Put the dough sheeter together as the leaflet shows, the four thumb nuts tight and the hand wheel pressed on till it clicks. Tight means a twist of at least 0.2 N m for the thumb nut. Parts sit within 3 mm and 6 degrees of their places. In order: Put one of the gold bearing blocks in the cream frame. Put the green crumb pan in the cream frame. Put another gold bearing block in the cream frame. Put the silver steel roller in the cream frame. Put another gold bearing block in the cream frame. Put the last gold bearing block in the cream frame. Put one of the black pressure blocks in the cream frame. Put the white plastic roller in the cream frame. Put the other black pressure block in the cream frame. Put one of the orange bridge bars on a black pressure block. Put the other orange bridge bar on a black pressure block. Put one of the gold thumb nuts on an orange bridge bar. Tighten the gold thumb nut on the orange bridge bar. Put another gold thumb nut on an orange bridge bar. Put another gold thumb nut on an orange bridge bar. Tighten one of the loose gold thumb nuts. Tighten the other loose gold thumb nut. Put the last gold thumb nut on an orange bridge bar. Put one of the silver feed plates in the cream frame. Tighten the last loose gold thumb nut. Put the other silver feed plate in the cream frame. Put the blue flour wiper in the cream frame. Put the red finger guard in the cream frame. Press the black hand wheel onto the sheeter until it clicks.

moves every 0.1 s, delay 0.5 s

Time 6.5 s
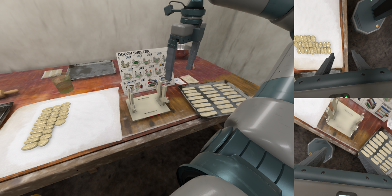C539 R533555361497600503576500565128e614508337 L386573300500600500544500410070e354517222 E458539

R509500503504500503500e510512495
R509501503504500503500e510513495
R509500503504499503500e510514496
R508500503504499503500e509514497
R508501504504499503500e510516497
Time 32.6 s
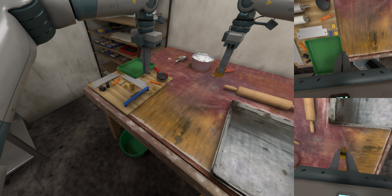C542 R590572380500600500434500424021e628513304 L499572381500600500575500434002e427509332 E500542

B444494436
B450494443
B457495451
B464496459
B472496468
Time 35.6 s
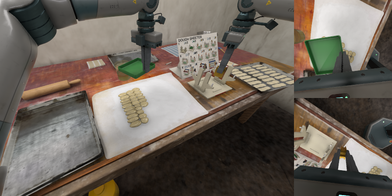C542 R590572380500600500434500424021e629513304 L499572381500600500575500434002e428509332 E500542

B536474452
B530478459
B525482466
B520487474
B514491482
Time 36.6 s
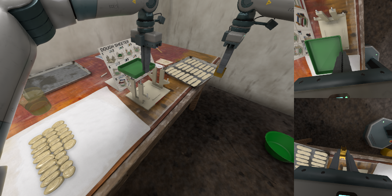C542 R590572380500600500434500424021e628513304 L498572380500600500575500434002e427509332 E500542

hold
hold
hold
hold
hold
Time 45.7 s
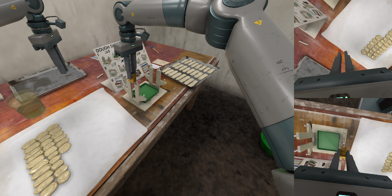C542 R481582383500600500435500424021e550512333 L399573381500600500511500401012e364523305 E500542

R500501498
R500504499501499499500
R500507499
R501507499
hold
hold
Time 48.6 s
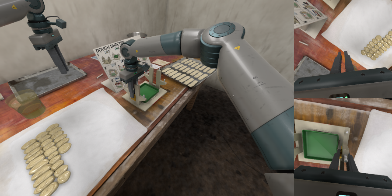C542 R481614383499600500435499424021e553528339 L399573382500600500511500401012e364523306 E500542

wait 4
R501498499500500500515
R501500499500500500509
R501501498
hold
hold
hold
R501499499
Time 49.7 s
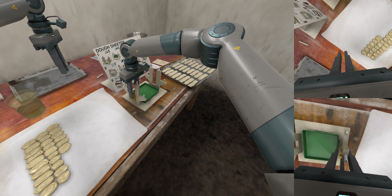C542 R481614383499600500435499424034e553528339 L399573382500600500511500401012e364523306 E500542

R501495499
R501488499
R501473499
R501457499
R500444499
R501435499
R502432498
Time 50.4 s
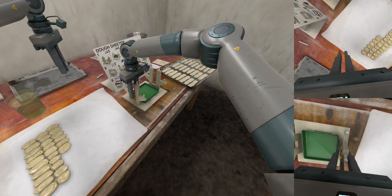C542 R481614383499600499435499424030e553528339 L399573382500600500511500401012e364523305 E500542

R504431495500499500500
R514441484500492500500
R529456469500482499500
R541472456500473499500e552476489
R548482449500469499500e560481488
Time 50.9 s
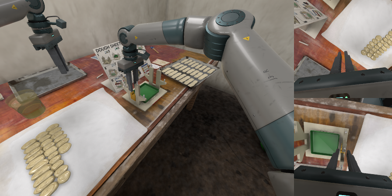C542 R481598383499600500435499424030e553520337 L399573382500600500511500401012e364523306 E500542

R543488452499472500500e554488489
R534492461499478500500
R522495475499486499500
R512498486
R505499494499497499500
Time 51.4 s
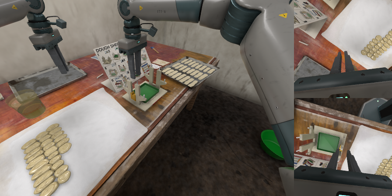C542 R488576376500600500448500415030e562508332 L400573382500600500511500401012e364523306 E500542

R502500497499499500500
hold
hold
hold
R501499499
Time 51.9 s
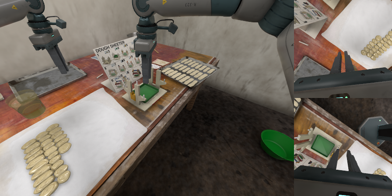C542 R500572362500600501474501403030e579503328 L399573382500600500511500401012e364523306 E500542

B498502504
B491506513
B482512527
B472517540
B464523552
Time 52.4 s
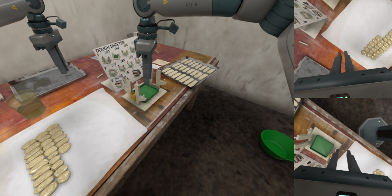C542 R501572361500600500475500403030e579504328 L399573382500600500511500401012e364523306 E500542

B457527562
B452529571
B448530576
B446532578
B447532578
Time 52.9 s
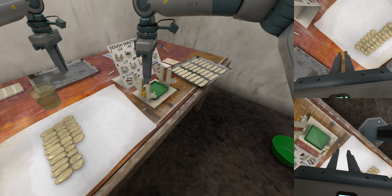C542 R500572361500600499475499403030e582503327 L399573381500600500511500401012e366523308 E500542

B448531576
B452529572
B457526564
B464522554
B472517541
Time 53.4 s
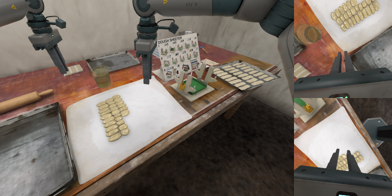C542 R501572361500600500475500403030e584503328 L399573381500600500511500401012e368523311 E500542

B481512528
B491506515
B497504505
B500506500
B498511500
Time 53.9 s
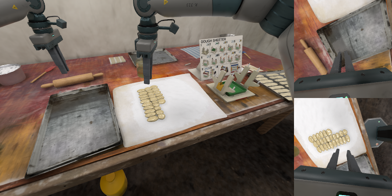C542 R501572362501600500475500403030e583504329 L400573382501600501511501401012e367523310 E500542

B496517501
B495522501
B494528501
B493533502
B491538503
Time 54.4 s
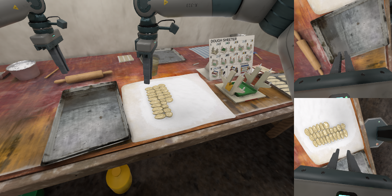C542 R501573362500600499475500403030e579504327 L399573382500600500511500401012e364523306 E500542

B490542503
B489547504
B489551504
B488555504
B486559504
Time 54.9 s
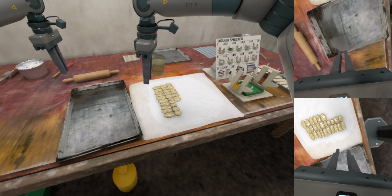C542 R500572361500600500475500403030e580504328 L399573382500600500511500401012e365523306 E500542

B485563505
B485565505
B485568505
B484570506
B483573506
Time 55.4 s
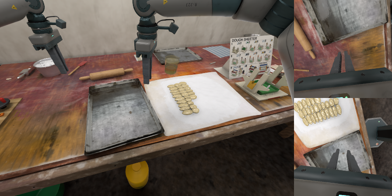C542 R501572361500600500475500403030e582504328 L399573382500600500511500401012e367523306 E500542

B483574506
B482575505
B482576506
B482577506
B483576506
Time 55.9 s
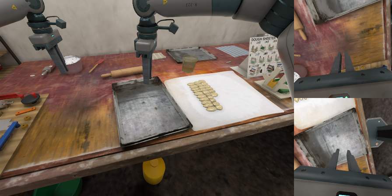C542 R501572361500600500475500403030e583504328 L399573382500600500511500401012e368523307 E500542

B483575506
B483575506
B483574505
B483572505
B484570506
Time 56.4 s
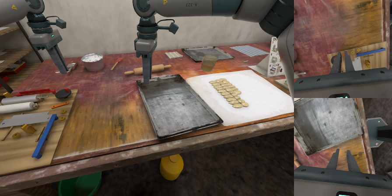C542 R501572361500600500475500403030e583504328 L399573382500600500511500401012e368523307 E500542

B484568506
B485565505
B486562504
B487558504
B487554504
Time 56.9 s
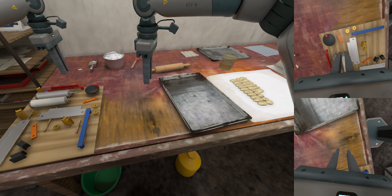C542 R501572361500600500475500403030e583504328 L399573382500600500511500401012e368523307 E500542

B488550504
B490547504
B491542504
B492537503
B492532502
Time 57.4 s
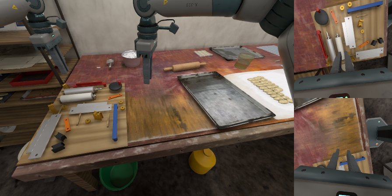C542 R501572361501600500475500403030e583504328 L400573382500600500511500401012e367523307 E500542

B494527502
B495521502
B497515501
B497510500
hold
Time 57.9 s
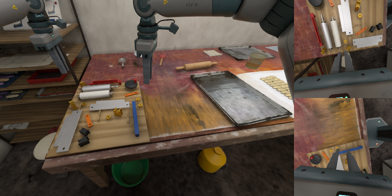C542 R501572361501600500475500403030e582504328 L400573382500600500511500401012e366523306 E500542

hold
hold
hold
hold
hold
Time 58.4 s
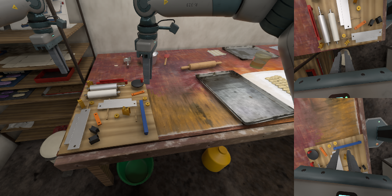C542 R501572361500600500475500403030e580504328 L400573382500600500511500401012e365523306 E500542

hold
hold
R494507498500500500530 L507504505500500500540
R484517498 L514511513500500500540
R469532497500499500500 L525522527500499500530
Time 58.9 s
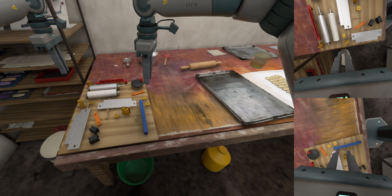C542 R501572361500600500475500403030e579504328 L399573382500600500511500401012e364523306 E500542

R457544498 L534531538
R449552497 L541537545500498500500
R447555496501498501500 L543540547
R450556495 L544540547
R458556495e458534512 L543541546501499501500
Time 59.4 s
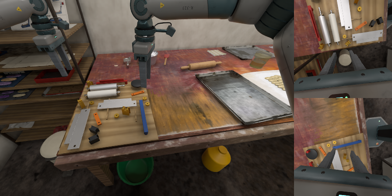C542 R497575361500600500475500403060e577504329 L401575384500600500511500401052e365524307 E500542

R472550496e469529509 L539543541
R485541498 L532546533501499501500
R494526499 L520544520
L511537510
R500503498 L504523503
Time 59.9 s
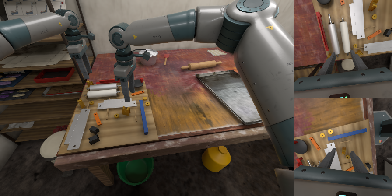C542 R477597360501600500477500403060e560515335 L418591402500600499513499401060e382529323 E500542

L501511500
hold
hold
hold
hold
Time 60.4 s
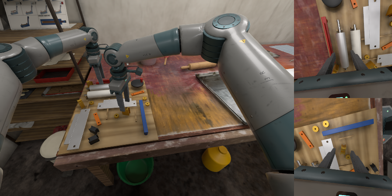C542 R471611360500600500477500403060e551523337 L427608413500600499514499401060e397539333 E500542

hold
hold
R500499499 L500498498
hold
hold
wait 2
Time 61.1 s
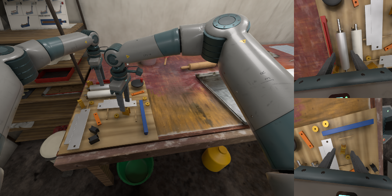C542 R471611360500600500477500403060e552523337 L428610413500600500514500401060e397541334 E500542

R502506500500500500475 L501508498501499500503
R502513500 L501517498
R502520499499500500500 L500528498500499499495
R501522499 L501532499500500499500
R501519499 L501528499
R501515499 L501520499
L501511498
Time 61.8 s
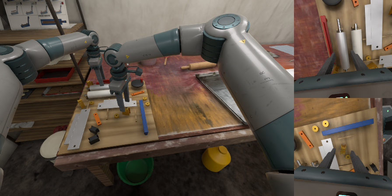C542 R471611360500600500477500403058e551524338 L427611413500600500514500401063e397541333 E500542

hold
R501500499
R501500499500500500465 L501499499500500500460
L501499499500500500460
L501499499500500500460
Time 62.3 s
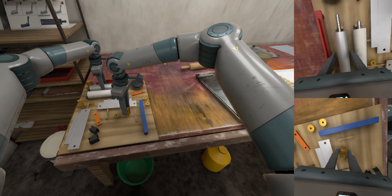C542 R471619360500600499477499403035e551529339 L427622413501600500515500401058e396547333 E500542

L501499499500500500490
L501499499500500500490
L501499499500500500490
hold
hold
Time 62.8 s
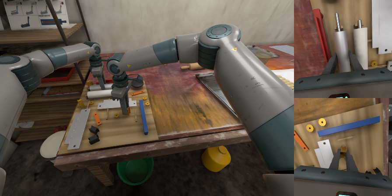C542 R471620360500600499477499403021e551529339 L427624413501600500515500401043e396548334 E500542

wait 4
L502499499
hold
hold
R501492499 L502493499
R501482499 L502484499
R501463499 L502467499e505482500
R503446498 L502449498
R509434499501501500500 L504433495
R519433503501504500500 L509430490501499501500
R539444510500511500500e532470490 L521435481500494501500
R558458516500517500500 L534445470500488501500
R571468519500521500500 L544452462500484500500
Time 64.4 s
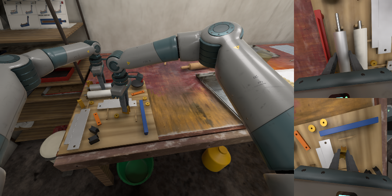C542 R472616360500600499477499403021e552527338 L428621413501600500515499401043e396546333 E500542

R576472520500522500500 L550456457500482500500
R577473520500523500500 L551458454500482500500
R577474520500523500500e555490485 L551459453500482500500
R577474521500523499500e552491483 L550460454500482499500
R578474521500522499500e548492482 L548461456500483499500
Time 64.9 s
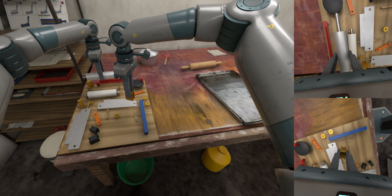C542 R482592363500600500468500405021e562513334 L433597408500600500520500402043e396532331 E500542

R577474521500522499500e544495482 L540467463499486500500
R574475520501521500500e540496482 L530475472499490500500
R562479516501518500500 L518484484499494500500
R546484512501514499500
R526490506500508499500
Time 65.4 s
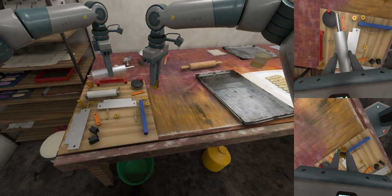C542 R512582371499600500440499420021e586508328 L452581391499600501545501411043e395521327 E500542

hold
R504497500
hold
hold
R500498498
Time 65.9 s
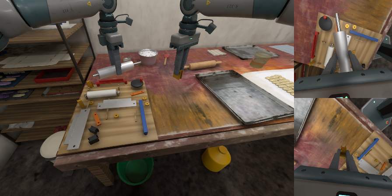C542 R540573379499600500420499440021e602506320 L463572381499600500557500418043e398514327 E500542

hold
R499498498
R498498498 L499496498
hold
hold
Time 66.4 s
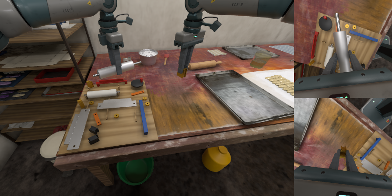C542 R543572380500600500418500443021e604505319 L464572381500600500557500418043e398514326 E500542

hold
R500498498
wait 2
B500499500
B501495500
B502490499
B504484499
B505478498
B507472498
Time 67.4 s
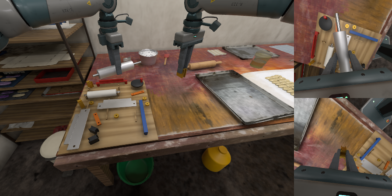C542 R543572380500600500418500443021e603505319 L463572381500600500557500418043e398514326 E500542

B507467497
B509463497
B509458496
B511453496
B511449496
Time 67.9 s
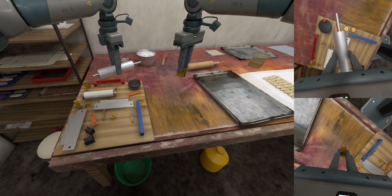C542 R543572380500600500418500443021e604505319 L464572381500600500557500418043e399514327 E500542

L502496498 B513445495
B513441495
B514437495
B515434495
B516431494
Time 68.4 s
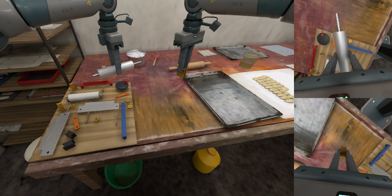C542 R543572380500600500418500443021e604505319 L463572381500600500557500418043e399514326 E500542

B516429494
B516427494
B517426493
B517425493
B517424494
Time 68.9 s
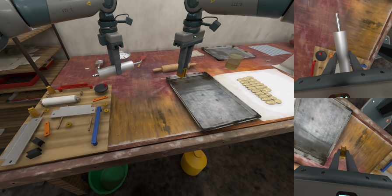C542 R543572380500600500418500443021e604505319 L463572380500600500557500418043e398514326 E500542

B517424494
B517424493
B517424493
B517425494
B517427494
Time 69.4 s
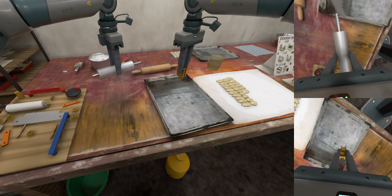C542 R543572380500600500418500443021e604505319 L463572380500600500557500418043e398514326 E500542

B516429494
B515431494
B515434495
B514437495
B514440495
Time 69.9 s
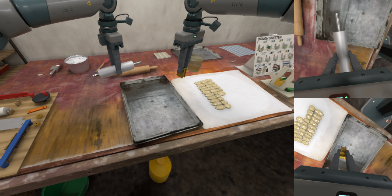C542 R543572380500600500418500443021e603505319 L463572380500600500557500418043e398514326 E500542

B513443495
B512448495
B510452496
B510457496
B509461497
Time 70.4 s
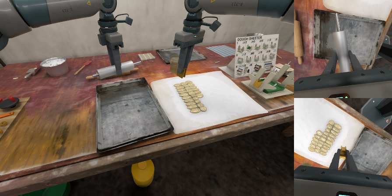C542 R543572380500600500418500443021e603505319 L463572380499600500557500418043e398514326 E500542

B508467497
B506472498
B505477498
B504482499
B503488499
